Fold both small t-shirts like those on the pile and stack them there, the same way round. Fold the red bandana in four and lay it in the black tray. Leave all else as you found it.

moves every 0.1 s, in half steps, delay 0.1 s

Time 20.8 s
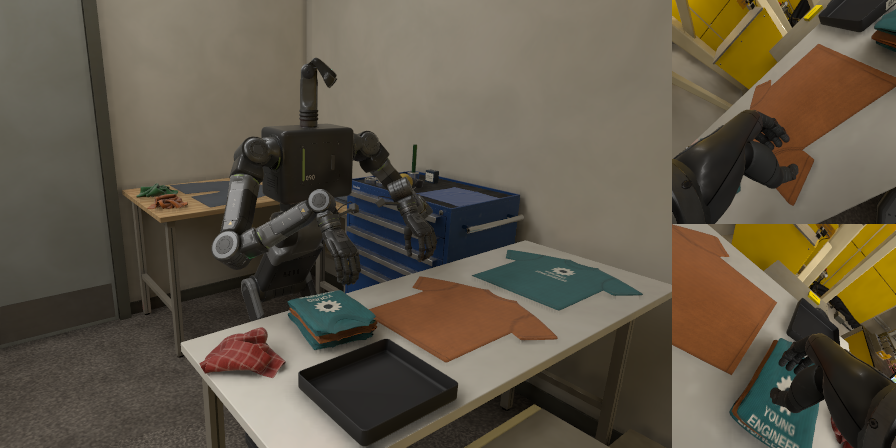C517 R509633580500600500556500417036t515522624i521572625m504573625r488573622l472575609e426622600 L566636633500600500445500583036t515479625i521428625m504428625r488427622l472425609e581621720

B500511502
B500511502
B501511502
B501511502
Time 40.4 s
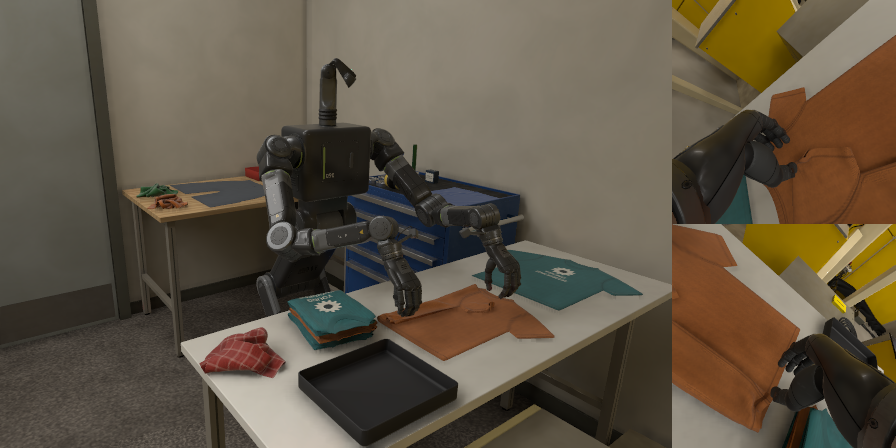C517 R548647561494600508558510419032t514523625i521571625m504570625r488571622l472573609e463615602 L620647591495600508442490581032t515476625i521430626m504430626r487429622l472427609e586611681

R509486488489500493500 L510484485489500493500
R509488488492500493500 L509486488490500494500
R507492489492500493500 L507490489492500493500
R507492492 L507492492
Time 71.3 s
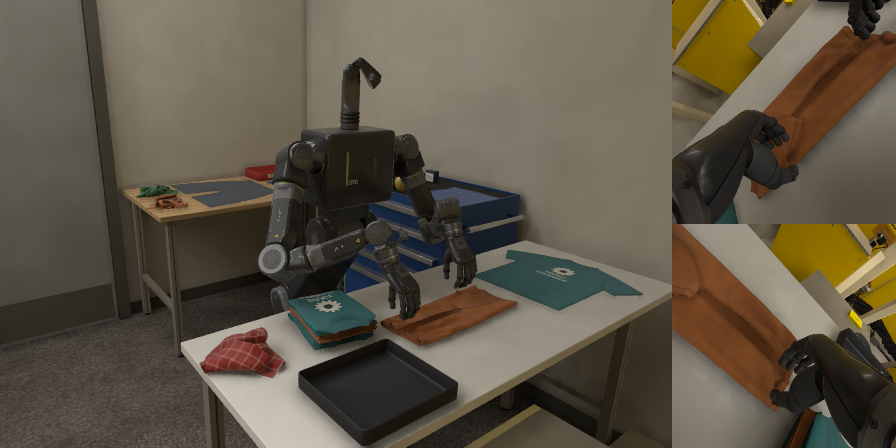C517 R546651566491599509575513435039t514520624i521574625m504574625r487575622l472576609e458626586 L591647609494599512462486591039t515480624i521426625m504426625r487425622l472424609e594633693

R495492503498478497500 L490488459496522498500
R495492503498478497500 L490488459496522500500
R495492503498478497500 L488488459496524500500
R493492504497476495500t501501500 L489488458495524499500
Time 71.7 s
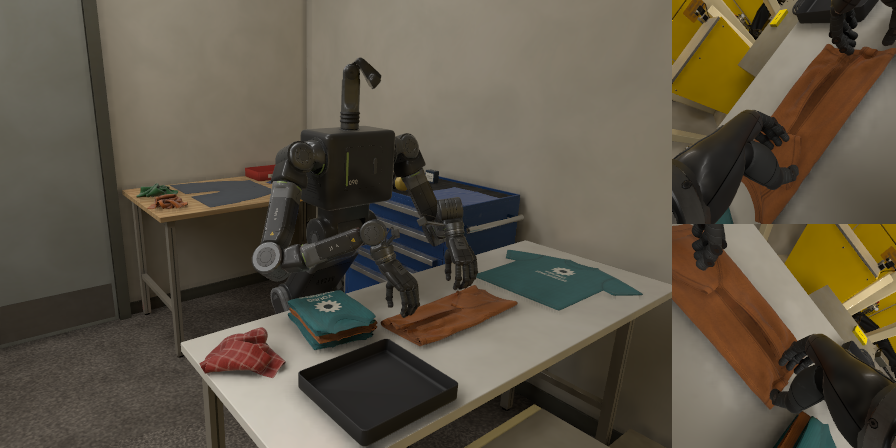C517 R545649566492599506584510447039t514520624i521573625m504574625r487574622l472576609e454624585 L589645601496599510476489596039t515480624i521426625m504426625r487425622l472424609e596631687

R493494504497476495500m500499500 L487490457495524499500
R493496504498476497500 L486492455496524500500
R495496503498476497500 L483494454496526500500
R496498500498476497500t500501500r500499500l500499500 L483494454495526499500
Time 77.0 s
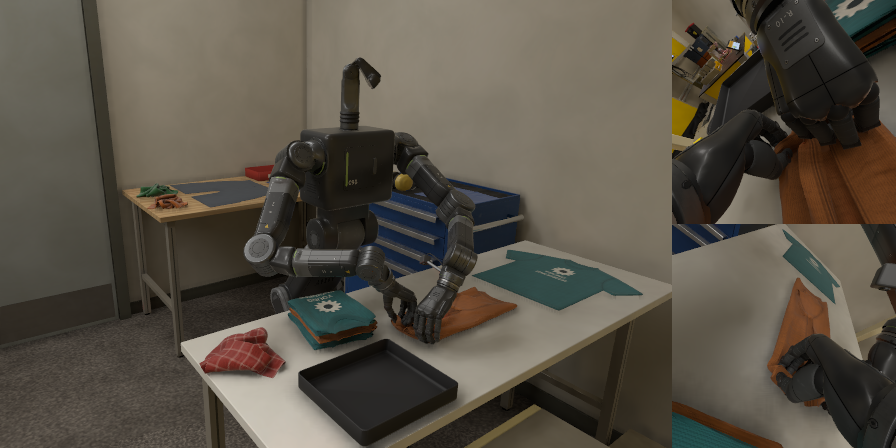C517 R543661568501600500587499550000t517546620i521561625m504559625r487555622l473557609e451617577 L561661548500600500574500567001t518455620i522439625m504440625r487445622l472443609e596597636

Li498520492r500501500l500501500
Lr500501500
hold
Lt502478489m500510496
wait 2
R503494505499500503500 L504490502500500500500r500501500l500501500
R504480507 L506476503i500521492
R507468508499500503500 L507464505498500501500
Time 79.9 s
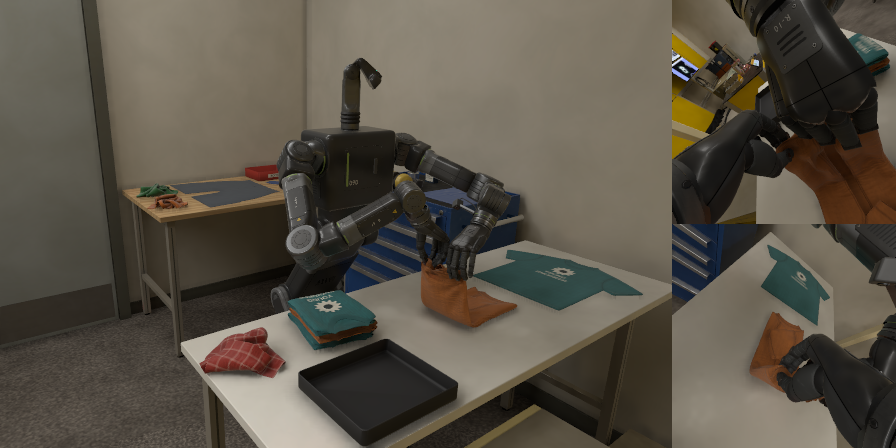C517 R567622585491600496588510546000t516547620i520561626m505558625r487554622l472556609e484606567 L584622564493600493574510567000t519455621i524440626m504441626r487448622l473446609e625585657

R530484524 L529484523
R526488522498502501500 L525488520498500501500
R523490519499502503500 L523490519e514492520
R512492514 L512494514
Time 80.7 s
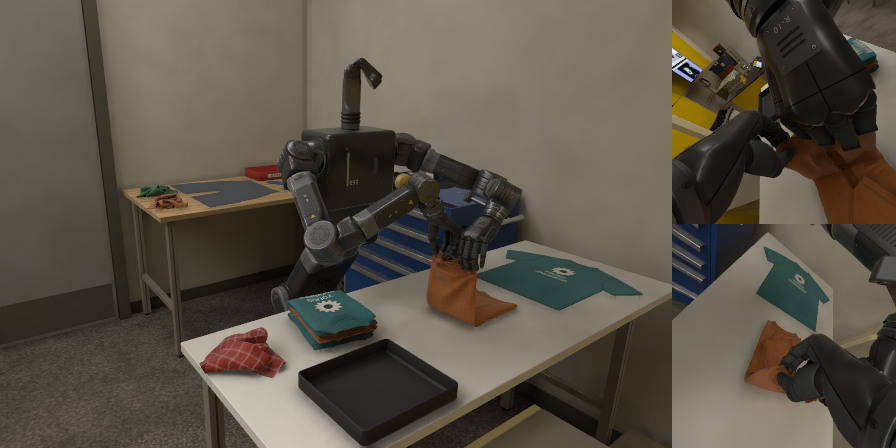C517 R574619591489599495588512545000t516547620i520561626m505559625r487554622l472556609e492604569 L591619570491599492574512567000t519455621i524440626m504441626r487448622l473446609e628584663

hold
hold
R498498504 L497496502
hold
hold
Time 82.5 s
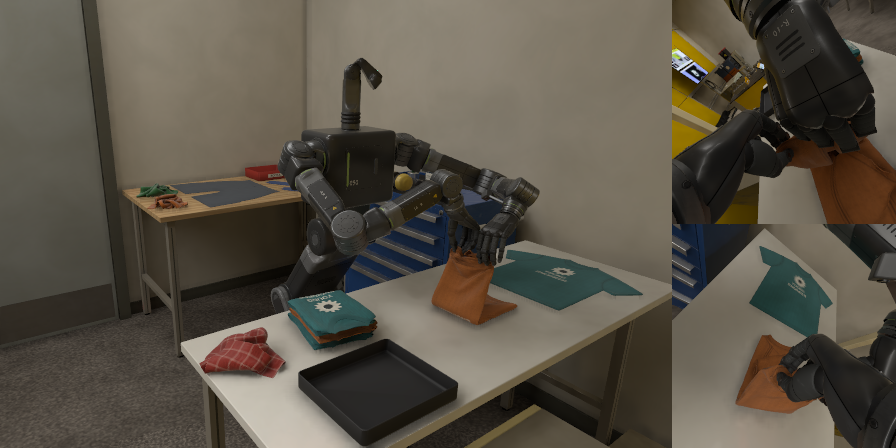C517 R592620604485599493588517544000t516547620i520561626m505558625r487554622l472556609e512598575 L609620584488599489573516566000t519455621i524440626m504441626r487448622l473447609e634586680

R540524533498502504500e538486522 L540526533498500501500
R539528531e534476515 L538526529499500503500r500501500
R537532527498500501500e529474511 L535532528498500504500
R534534527498502501500e529478514 L534536527
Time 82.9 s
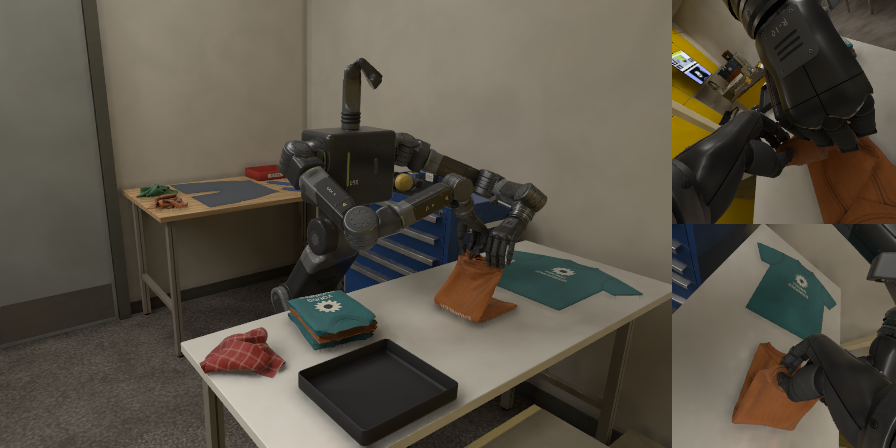C517 R601626611482598492588519543000t516547620i520561626m505558625r487553622l472555609e519595579 L617626590486598488573519566000t519455621i524439626m503441626r487449622l473447609e634588686

R531538526499502503500e530480515 L531540526498500501500
R528540525499502503500e530480515 L530540524498500501500
R525544520e528482516 L525542523497500502500
R523544519498502501500e524484518 L523544519
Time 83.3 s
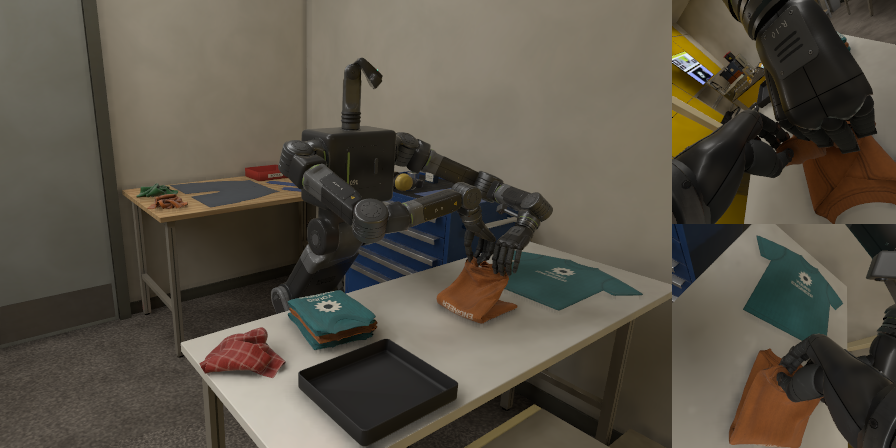C517 R607634616480598491588522541000t516547620i520561626m505558625r487553622l472555609e524591582 L624634595484598486573521566000t519455621i524439626m503441626r487449622l473447609e634592690

R519544517498502501500e523488519 L519544517498500501500
R516544516498500501500e524490521 L517546513499500503500
R513542511498500501500e519498521 L514544513499500503500
R512542509499502503500 L510542510498500501500
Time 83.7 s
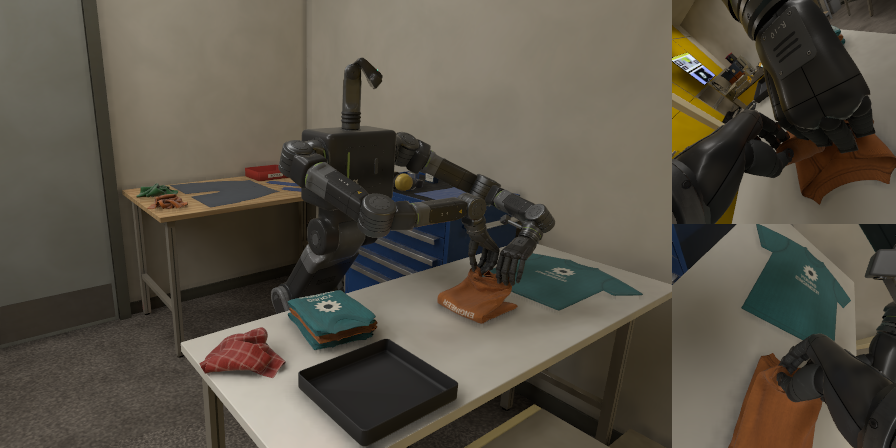C517 R612644619479597490588523541000t516547620i520561626m505558625r487553622l472555609e528589586 L628644598482597485572523565000t519455621i524439626m503441626r487449622l473447609e632595691

R509542508499502503500 L508542509498500501500
R507540508 L506538506498500501500
R503534505498500501500 L503534505498500501500
R500530504 L500530504498500501500
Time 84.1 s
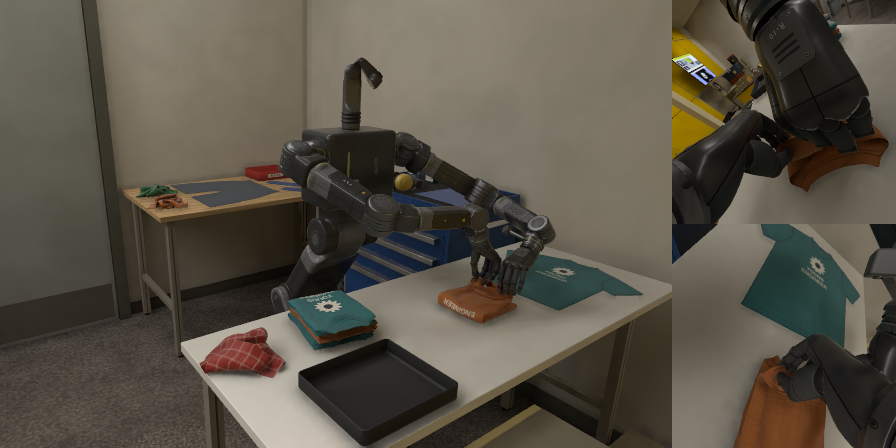C517 R614652620477597490588525540000t516547620i520561626m505558625r487553622l472555609e531592591 L630652599481597484572525565000t519455621i524439626m503441626r487449622l473447609e630598690

R499518503 L499518503
hold
hold
hold
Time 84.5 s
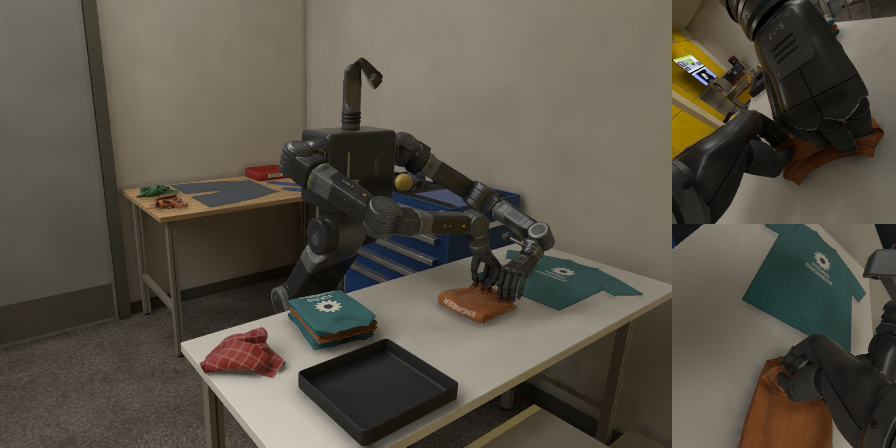C517 R614656621476597490588526540000t516547620i520561626m505558625r487553622l472555609e531593592 L631656600481597483572526565000t519455621i524439626m503441626r487449622l473447609e630600690

L498498501
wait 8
R496498500
hold
hold
R497498499
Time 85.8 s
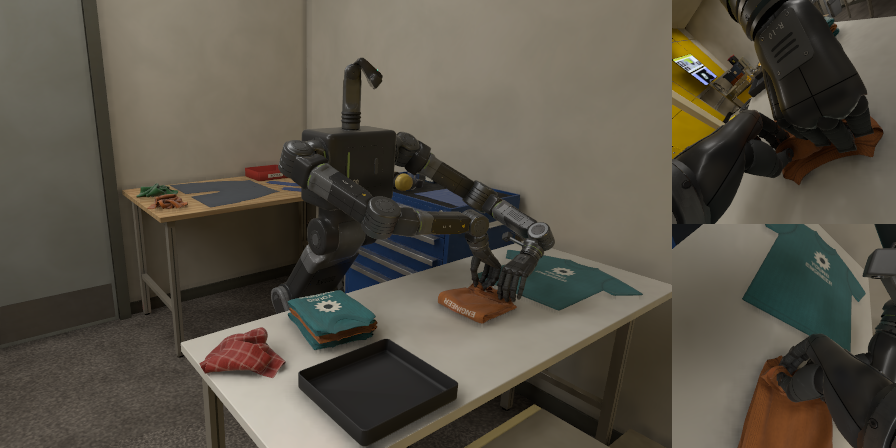C517 R614656620476597490588526540000t516547620i520561626m505558625r487553622l472555609e531593592 L631656600481597483572526565000t519455621i524439626m503441626r487449622l473447609e630600690

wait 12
R498498501501500495500t503518491i500482493m500492496 L497496499502500496500t500477489i496521492m501511495r500499500l500499500
R499496503504500491500t502516493i500483494m500492497 L498496501505500493500t498490496i496513495m501506497r500496500l500496500e508486498
R499496503505498488500t501510496i500486495m500494498r500502500l500502500 L498496501508500491500t497505502i498505498m501501499r500493500l500494500
R499496503505498488500t500497501i500494498m500499499r500506500l500506500 L498496501510500490500t497510503i499502499m501500499r500493500l500494500
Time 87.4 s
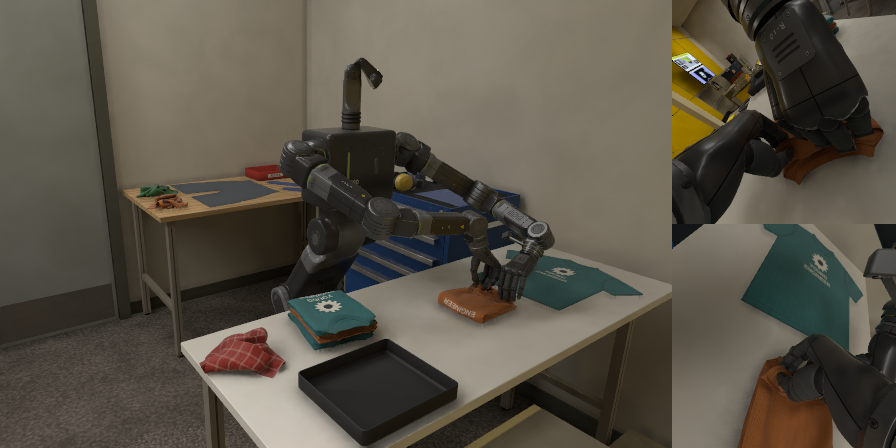C517 R615656621480598491589522540000t516546621i520561626m504558625r487553622l472555609e529594590 L631656600484598485573522565001t518456622i521439627m503441626r487447622l473445609e631597690

R499498503506498487500t499487503i501500499m500503500r500508500l500506500 L497496499508500491500t497513502i500499499m501497499r500493500l500493500
R499498503506498487500t499487504i501499500m500502500l500506500 L500496500508500491500i500499499m500498499r500497500l500496500
R499498503505498488500t499485502i500505500m500506500r500506500l500507500 L500496500508500491500t499508500i500495500m500495500r500495500l500494500
R499498503505498488500t500493501i500503500m500503500r500503500l500504500 L498496501507500489500t500502500i500497500m500498500r500497500l500497500
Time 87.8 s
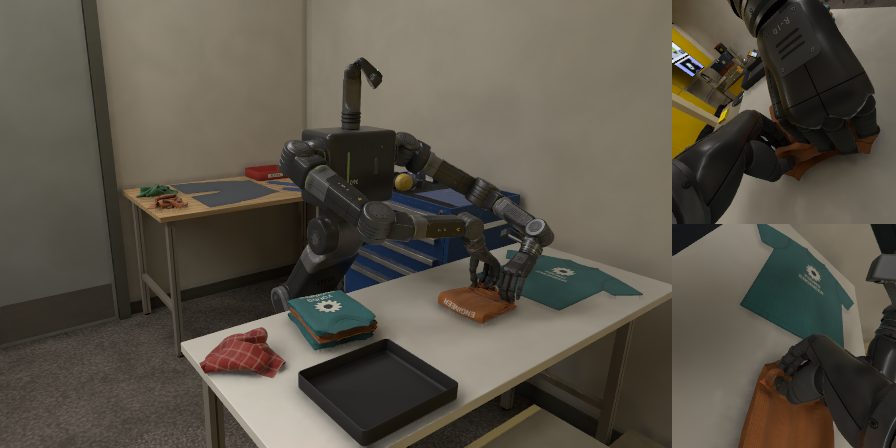C517 R615656621489599495590513542011t515534624i521561625m504561625r487561622l472562609e526597588 L632656600490599492574513566015t515469624i521440625m504439625r487440622l473438609e632596688

R499498503506498487500t500494500i500505500m500505500r500505500l500505500 L497498502508500491500t500503500i500495500m500495500r500494500l500494500
R498498501506498490500t500498500 L498496501508500491500l500496500
R500498504506498490500 L498496501508500491500
R500498504504500491500l500501500 L500498504507500492500
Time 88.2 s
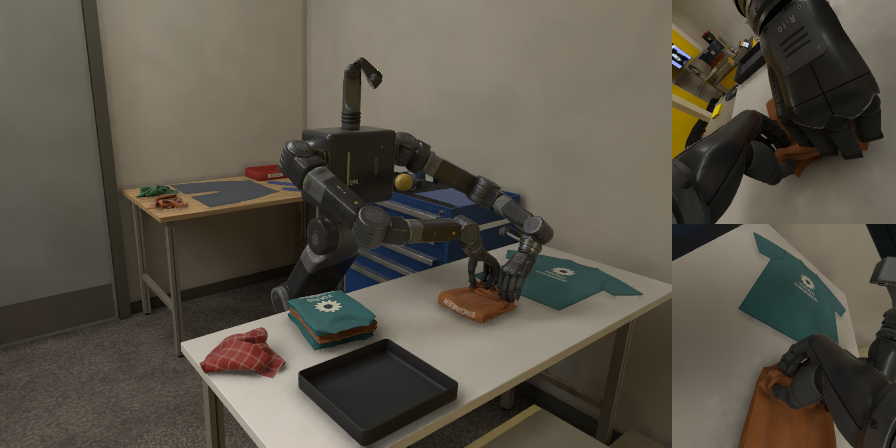C517 R616656622496600498590504544023t515528624i521566625m504566625r487566622l472568609e523599586 L632655600497600497574504567023t515473624i521435625m504434625r487433622l472431609e632594687

R503500505504500491500 L504500507506500494500
R505498509505500493500 L507498508506500494500
R509500511505500493500e501500502 L508498509507500492500
R510500513504500491500e504496500 L510498510507500492500
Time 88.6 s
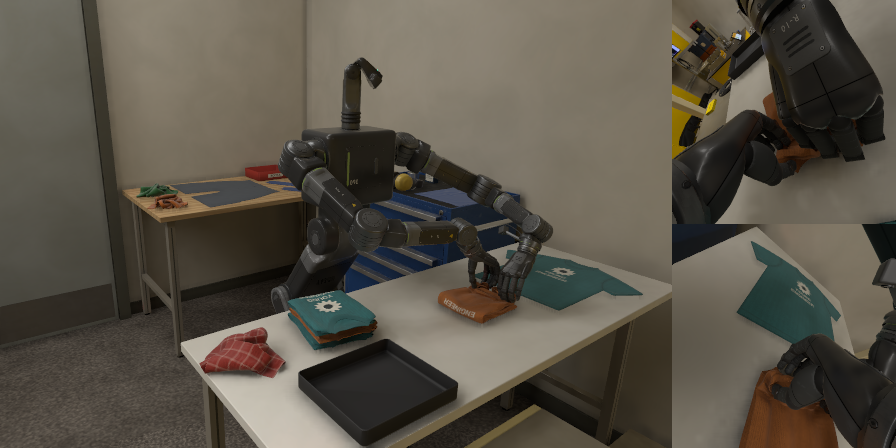C517 R617656623502600501590498544024t515527624i521566625m504566625r487567622l472568609e522600586 L633656602501600502574498567024t515473624i521434625m504433625r487433622l472431609e633593687

R511500512505500488500e504496500 L512500514507500492500
R515500514505500488500l500501500e506498506 L515500514507500492500i500499500
R522500518504500491500 L520502519507500492500
R526502525503500494500t500499500i500501500m500501500r500501500 L526502522506500494500t500501500m500499500r500499500l500499500
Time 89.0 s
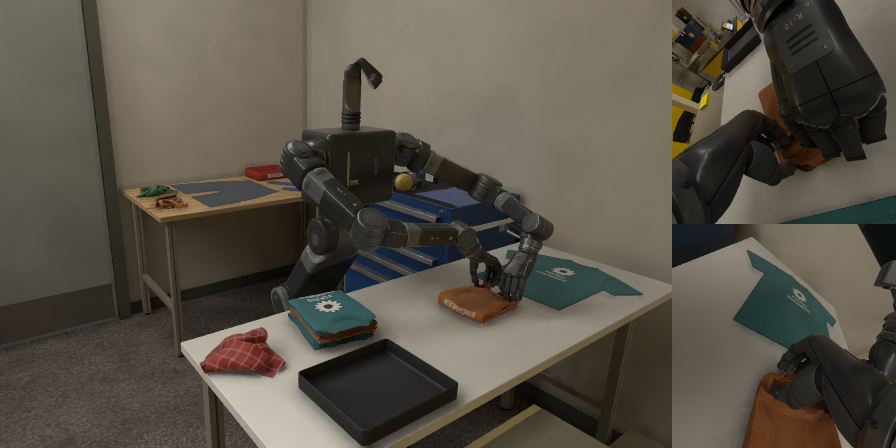C517 R621656626509599504589490544024t515527624i521566625m504567625r487567622l472569609e523600587 L637656604507600506574490567025t515473624i521434625m504433625r487433622l472431609e634591688

R528504525 L531502526
R527502524501500497500t500498500i500502500m500501500r500502500l500501500 L529500523501500497500t500501500i500499500r500499500l500498500
R521498516i500501500m500501500r500501500 L519498517r500499500l500499500
R512492509500500500500i500502500m500502500r500502500l500502500 L510494510500500500500t500502500i500498500m500499500r500498500l500498500
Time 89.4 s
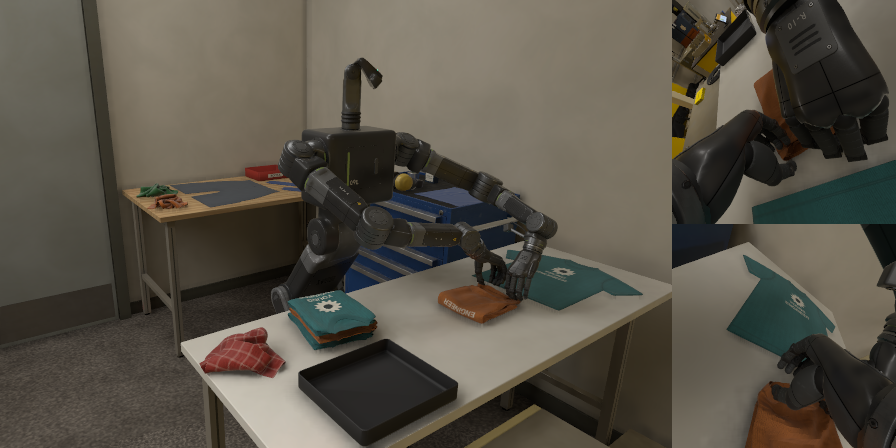C517 R627657631511599506589487544027t515526624i521568625m504568625r487568622l472570609e527600593 L643657609510599508574487567026t515474624i521433625m504432625r487432622l472430609e634591690

R505484504499500503500i500501500m500501500r500501500 L505486504498500504500r500499500l500499500
R502476503498500504500t501498500i500501500m500501500r500501500l500502500 L502478503i500498500m500498500r500499500l500498500
R499472503496500505500m500501500r500501500 L502472503496500505500r500499500l500499500
R499470503496500505500t500498500i500501500 L499470503t500501500m500498500l500499500
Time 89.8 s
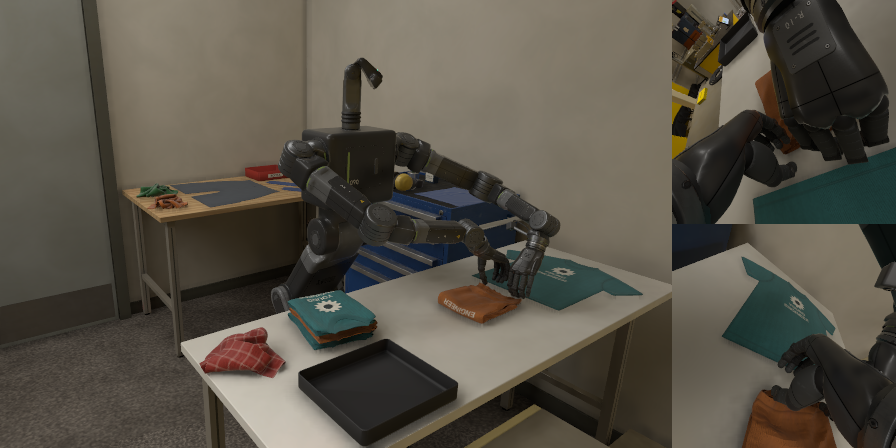C517 R628654632509599505589490544030t515524624i521569625m504569625r487570622l472572609e530598594 L644654610508599507574489567030t515475624i521431625m504431625r487430622l472428609e635590691

R499470503498500504500m500501500r500501500l500501500 L499470503498500504500r500499500
R499472503499500503500 L498472501497500502500
R498480501 L498480501
hold
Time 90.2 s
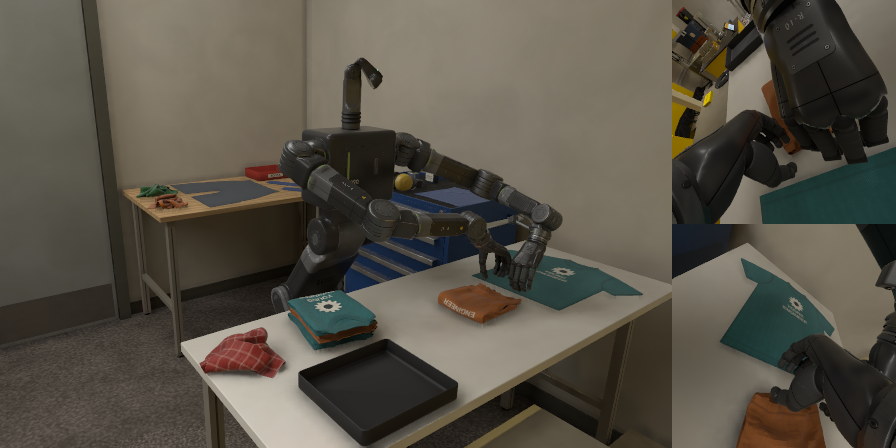C517 R629649632507600503590493544032t515523624i521570625m504570625r487571622l472573609e531595593 L645649610505600505574493567031t514476624i521430625m504429625r487429622l472428609e635588693

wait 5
L496498500
hold
hold
hold
R487496494i500501500 L489496493t501501500i500499500l500499500
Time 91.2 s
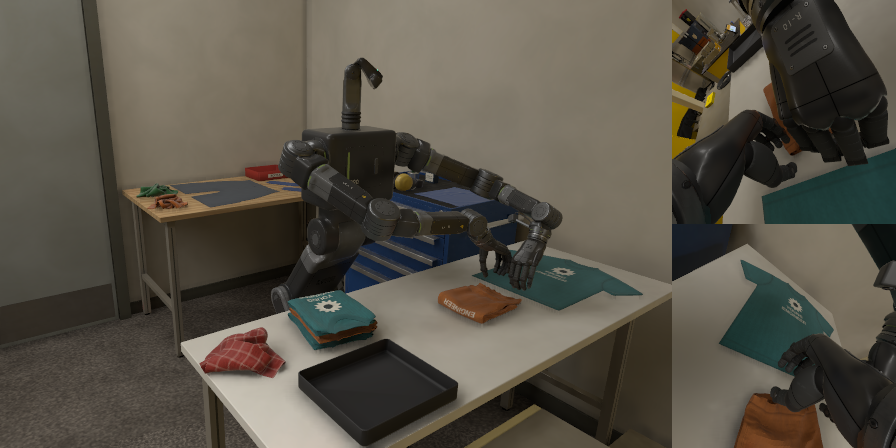C517 R629649632507600503590493544032t515523624i521570625m504570625r487571622l472573609e531595593 L644649610505600505574493567031t514476624i521430625m504429625r487429622l472428609e635588693

R478494485m500501500r500501500l500501500 L479494484502502499500r500499500
R471494477501500497500 L473494476e501494481
R468494477t500499500i500501500m500501500 L470494476502502496500t500501500i500499500m500499500l500499500
R465494476501500497500e470502464 L469494474
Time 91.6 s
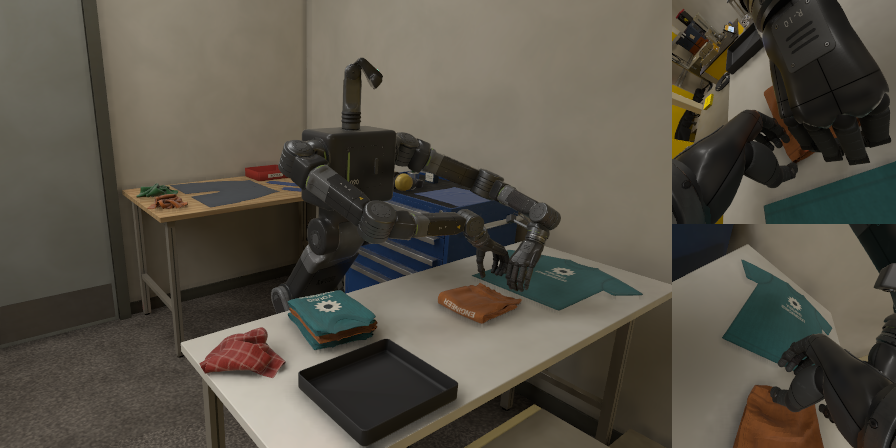C517 R624648628508600503589491544033t515523624i521571625m504571625r487572622l472573609e526596588 L640649606506600506575492566033t515477624i521429625m504429625r487428622l472427609e635588690

R463494475501500497500t500499500m500501500r500501500l500501500e467500463 L464494474502502496500t500501500r500499500
R462494474502500496500t500499500e465502463 L463494473
R458496471t500499500i500501500m500501500 L461492469502504496500t500501500i500499500m500499500r500499500l500499500
R455498470503500498500 L460496467
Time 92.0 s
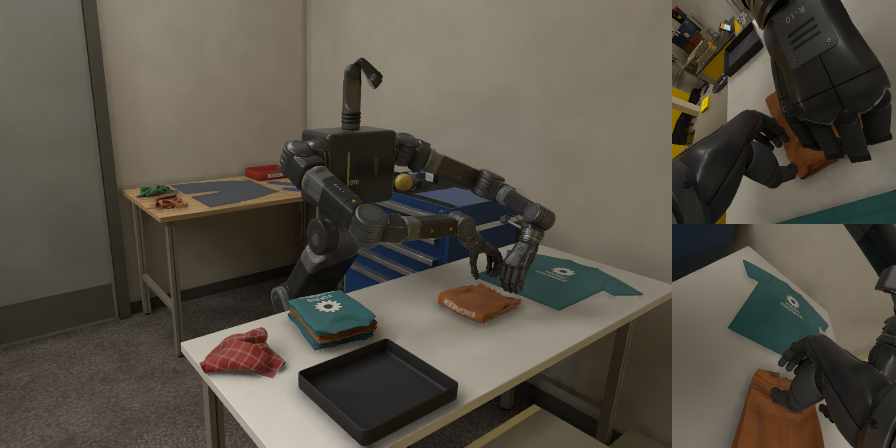C517 R617648623510599505589489544035t515522624i521572625m504572625r487573622l472574609e519596580 L634648601508599507575489565035t515478624i521428625m504428625r487427622l472426609e634588685

R454496469502500496500t500499500m500501500r500501500l501501500 L458496467502504496500t500501500i500499500m500499500r500499500l500499500
R454496469t500499500 L456496468t500501500
R454496469501500497500t500498500i500501500m500501500r500501500l500502500 L455494466502502496500t500502500i500499500m500499500r500499500l500499500
R453498467502500496500l500501500 L457496465502502496500
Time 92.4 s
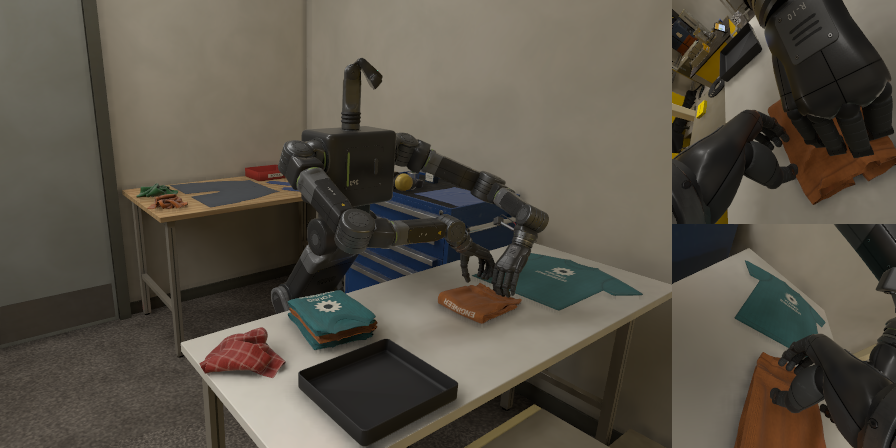C517 R609647617512599506589487543037t515521624i521573625m504573625r487573622l473575609e509598573 L626648594511599509576486563037t515479624i521427625m504427625r487426622l472425609e633589679

R453498467502500496500i500501500m500501500r500501500l500501500 L454498464502504496500i500499500m500499500r500499500l500498500
R452498465502500496500 L455498466m500499500
R453498467i500501500l500501500 L455498466502502496500
R452500465502500496500 L455498466502502496500
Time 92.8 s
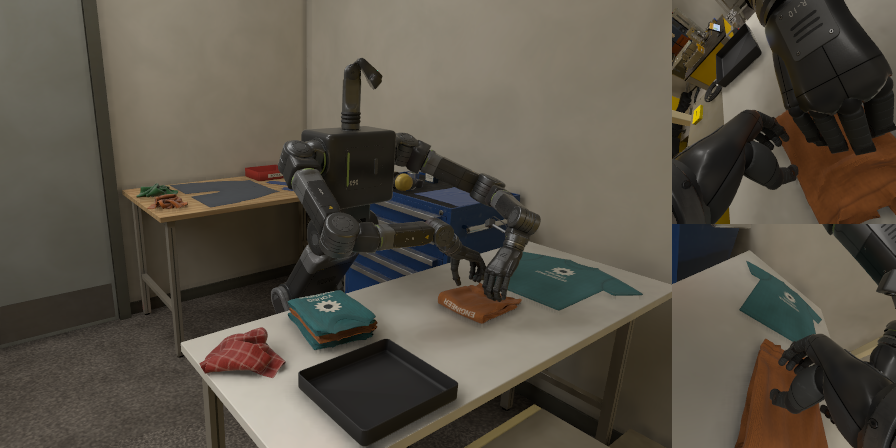C517 R600647610515599507589484543039t515520624i521574626m504574625r487574622l473576609e499599568 L617648587513599510577484561039t515480624i521426625m504426625r487426622l472423609e630590671

R451500466 L451500463502504496500
R449502463502500496500e443494477 L450502462502504496500e480496454
R450504464 L450506462
R453510467501500497500 L456508468501504497500
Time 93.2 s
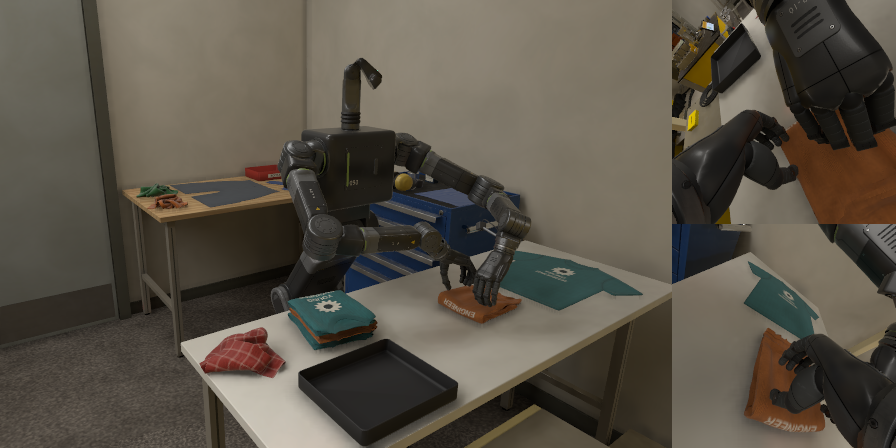C517 R590648602517598509588481543039t515520624i521574626m504574625r487574622l473577609e488598564 L608648579515598512578481559039t515480624i521426625m504426625r487426622l472423609e626589662

R462512474501500497500 L464512474501504497500
R475516484 L478514485
R486520492 L486520492
R492528498 L494526497500500500500
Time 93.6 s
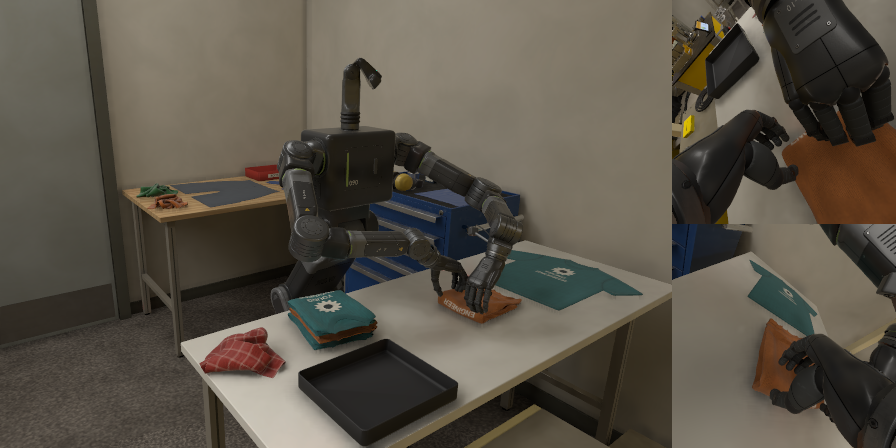C517 R585652598518598509588480543039t515520624i521574626m504574625r487574622l473577609e481600563 L603652575517598512579479558039t515480624i521426625m504426625r487426622l472423609e622591657

R495534499500500500500 L496534500
R496536500 L498536501
R498534501 L496534500
R498520501 L497520499
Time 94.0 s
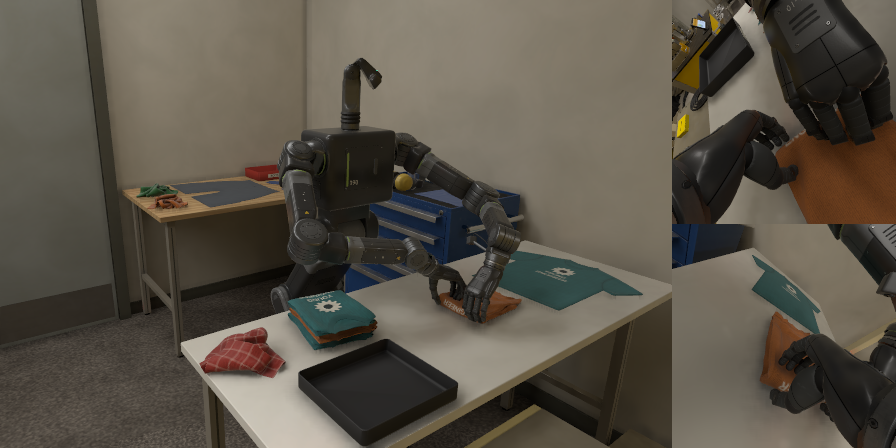C517 R584659598518598509588480543039t515520624i521574626m504574625r487574622l472577609e481603564 L602659575516598512579479558039t515480624i521426625m504426625r487426622l472423609e620594656

R498508501
hold
Ri499500500m500501500
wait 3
R501498502 L502498503
R502498503
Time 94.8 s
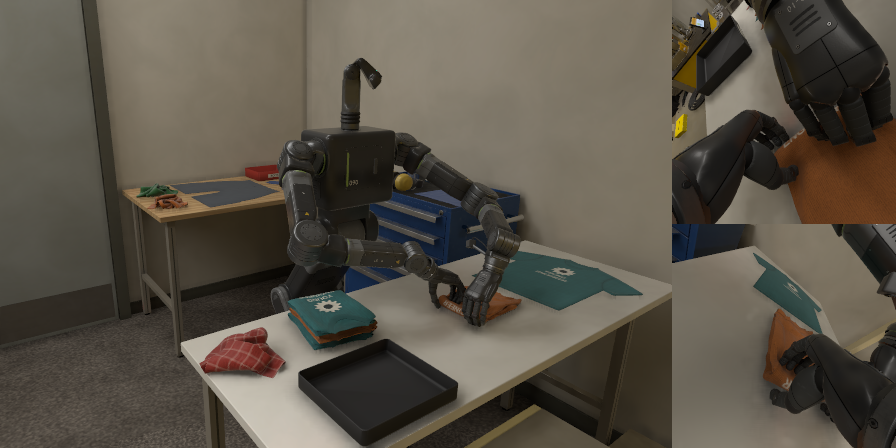C517 R584660598518598509588479543040t515520624i521575626m504574625r487574622l472577609e481603565 L602660575517598512579479558039t515480624i521426625m504426625r487426622l472423609e620595656

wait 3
Ri501500499m501501500
hold
Lt500501500
Rt500502500i500498500m500498500r500498500l500498500 Lt500498500i500502500m500502500r500502500l500502500
Rt501504499i500500501m499500500r500496500l500496500 Lt500494499m500501500r500505500l500506500
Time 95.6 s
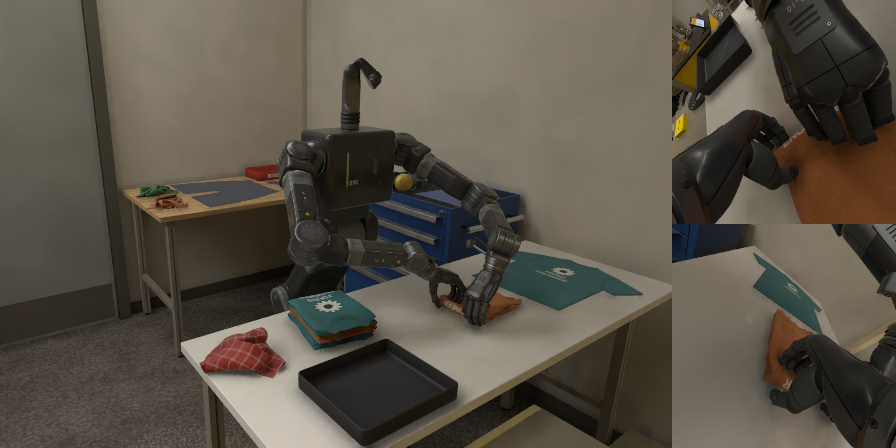C517 R585660598518598509588479543039t515520624i521574625m505574625r487574622l472576609e481603565 L603660575517598512579479558039t515480624i521427625m504426625r487426622l472424609e620595657

Rt501514498i499495500m499497500l500496500 Lt500498500m500502500r500501500l501502500
Rt500500501i500501500m500501500r500500499l500499500 Lt500494499i500503500r500504500l501505500
Rt500506499i500496499m500497500r500497500l500497500 Lt501486497i499507499m500504499r500504500
R498500501t501516495i500490498m500493499r500496500l500496500 Lt502475493i499512497m500507498
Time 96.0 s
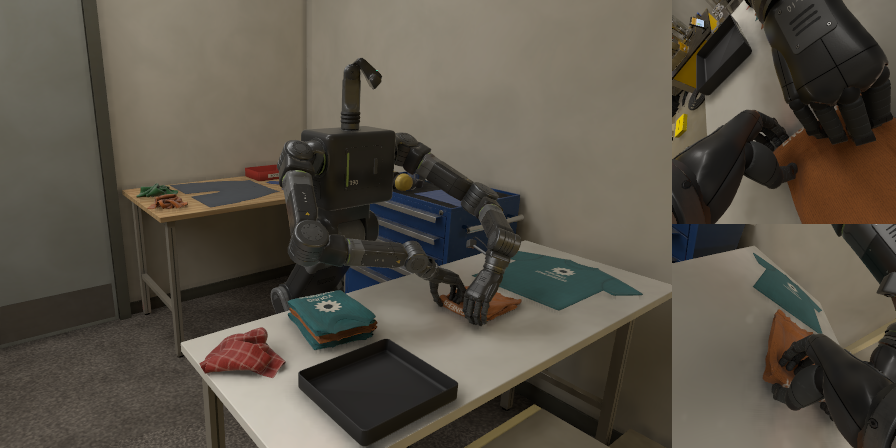C517 R585660598518598509588479543031t515526624i521572625m504573625r487571622l472573609e481603565 L603660575517598512579479558028t515473623i521431625m504429625r487431622l473430609e620595657

Rt503528490i499484497m500490498 L501500502t503471490i499515496m500509498r500503500l500503500
R499500503t503526489i499484496m500491497r500496500l500497500 Lt502478491i500513496m500508498r500504500l500504500
Rt502514495m500493499r500496500l500496500 Lt501489496i500509498m500506499r500505500l500505500
Rt501504500i500493499m500496500r500496500l500496500 Lt500496499i500506499m500503500r500504500l500504500
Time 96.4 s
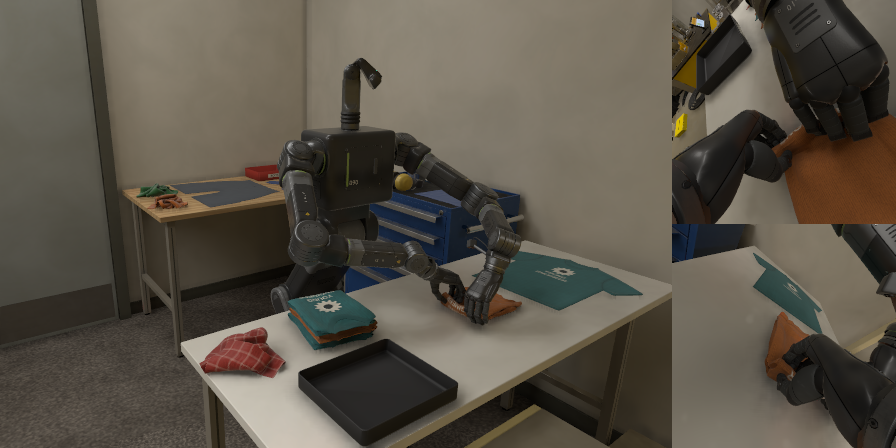C517 R585660598519598509588479543005t516544619i520564624m504565624r487566622l472568609e481603565 L603660575517598512579479558006t516458620i521438623m504436623r487436622l473434609e620595657

Rt501502500i500494499r500496500l500496500 Lt500499501i500505500r500503500l500503500
Rt500500501r500496500l500496500 Lt500501501i500504500m500502500r500503500l500503500
R501500502i500495499m500497500r500496500 Lt500499500
Ri500495499m500497500 Lt500496499i500505499m500503500r500503500l500502500
